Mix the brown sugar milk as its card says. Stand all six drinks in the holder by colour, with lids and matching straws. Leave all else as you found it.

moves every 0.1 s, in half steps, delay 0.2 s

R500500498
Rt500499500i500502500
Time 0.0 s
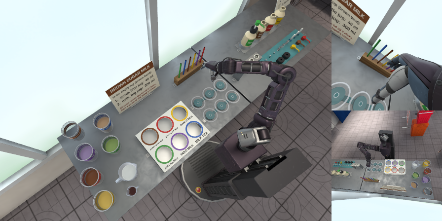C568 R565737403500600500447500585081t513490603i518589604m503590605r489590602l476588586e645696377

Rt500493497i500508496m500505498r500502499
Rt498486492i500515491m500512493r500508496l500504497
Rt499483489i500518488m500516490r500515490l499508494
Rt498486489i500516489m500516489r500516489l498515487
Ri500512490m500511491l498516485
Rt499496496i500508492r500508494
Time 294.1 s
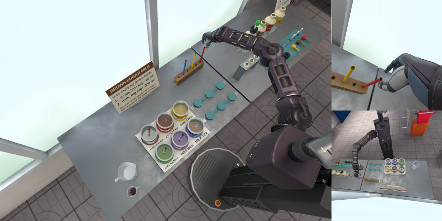C568 R565737456500600500457500590015t513520604i513559605m506536562r492534555l482533550e625679391

R504538501
R504548501e487520498
R502542500
R499524496
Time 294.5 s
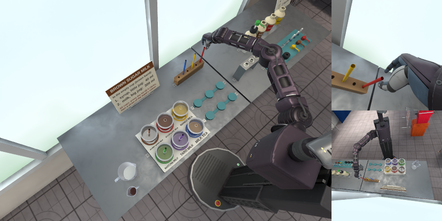C568 R565741456500600500457500590015t513520604i513559605m506536562r492534555l482533550e624681391

R501510496
hold
hold
hold
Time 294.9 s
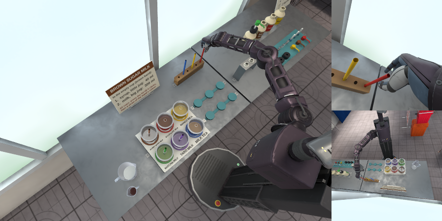C568 R565747457500600500457500590015t513520604i513559605m506536562r492534555l482533550e622683390

hold
hold
R501494496
hold
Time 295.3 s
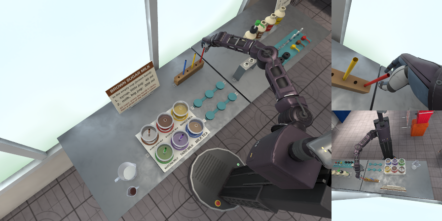C568 R566747457500600500457500590015t513520604i513559605m506536562r492534555l482533550e622683390

R501496496
hold
hold
Rt500505500i500495500
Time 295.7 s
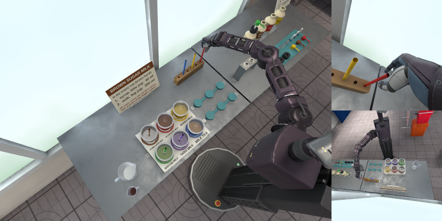C568 R566746457500600500457500590015t513520604i513559605m506536562r492534555l482533550e623683390

hold
Ri500495500
Rt500504500i500495500
Rt500503500i500495500
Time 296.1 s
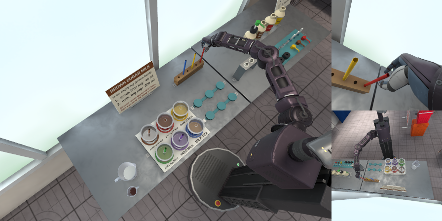C568 R566746457500600500457500590010t513523604i513556606m506536562r492534555l482533550e623683390

Rt500504500i501494500
Rt500504500i501494500
Rt500504500i501494500
Rt500501500i500497500
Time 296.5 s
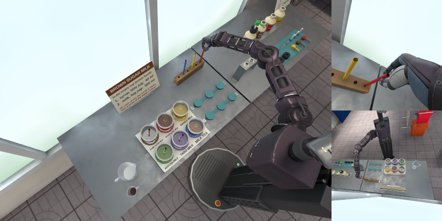C568 R566746457500600500457500590004t513527604i513550606m506536562r492534555l482533550e623683390

Rt500505498i500494497r500500499l500500499
Rt501506498i501494497m500500498r500500497l500500498
Rt500509498i501493498m500500497
Rl501500498
